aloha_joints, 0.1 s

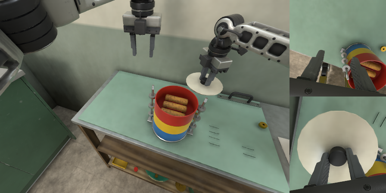R joints 83 40 -81 73 -96 93 -71, 544 -257 179, 0 0 -100, -97 -24 0, 31. L joints 103 -1 -92 44 -79 98 35, 554 6 299, 0 0 -100, -17 -98 0, 50. Torso joints 464. Base. Head 0 46. Camera 121 0 518, 69 0 -72, 0 -100 0
[1.799, -0.025, -1.604, 0.760, -1.387, 1.710, 0.618, 0.46, 1.457, 0.692, -1.410, 1.276, -1.683, 1.625, -1.236, 0.28, 0.464, 0.000, 0.000, 0.000, -0.001, 0.803]

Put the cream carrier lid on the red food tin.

[1.799, -0.024, -1.604, 0.761, -1.387, 1.709, 0.619, 0.46, 1.526, 0.690, -1.383, 1.372, -1.634, 1.723, -1.240, 0.19, 0.464, 0.000, 0.000, 0.000, -0.001, 0.803]
